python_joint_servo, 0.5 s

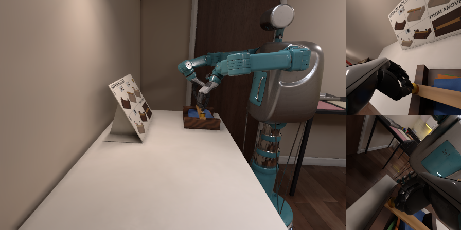R joints 89 14 -95 63 115 -106 -130, 450 -118 125, 0 -1 -100, -100 0 0, 19, tips 16 30 124, 24 63 125, 6 64 126. L joints 91 22 -100 113 55 -108 135, 448 117 131, 0 0 -100, -70 -71 0, 19, tips 15 -30 124, 25 -63 125, 7 -63 125. Torso joints 345. Base. Camera 602 1277 436, 1 -95 -30, -100 -2 4
right.servo_j([1.549, 0.252, -1.665, 1.092, 2.006, -1.842, -2.267])
right.gripper.move(0.019)
right.move_thumb(0.016, 0.030, 0.124)
right.move_index(0.024, 0.063, 0.125)
right.move_middle(0.006, 0.064, 0.126)
left.servo_j([1.583, 0.387, -1.749, 1.965, 0.966, -1.881, 2.358])
left.gripper.move(0.019)
left.move_thumb(0.015, -0.030, 0.124)
left.move_index(0.025, -0.063, 0.125)
left.move_middle(0.007, -0.063, 0.125)
torso.move(0.345)
base.move(0.000, 0.000, 0.000)

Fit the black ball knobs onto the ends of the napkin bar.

right.servo_j([1.542, 0.245, -1.668, 1.076, 2.000, -1.840, -2.277])
right.gripper.move(0.004)
right.move_thumb(0.017, 0.054, 0.115)
right.move_index(0.022, 0.051, 0.121)
right.move_middle(0.005, 0.051, 0.120)
left.servo_j([1.587, 0.385, -1.782, 1.954, 0.967, -1.849, 2.366])
left.gripper.move(0.004)
left.move_thumb(0.019, -0.061, 0.112)
left.move_index(0.021, -0.047, 0.119)
left.move_middle(0.006, -0.047, 0.118)
torso.move(0.346)
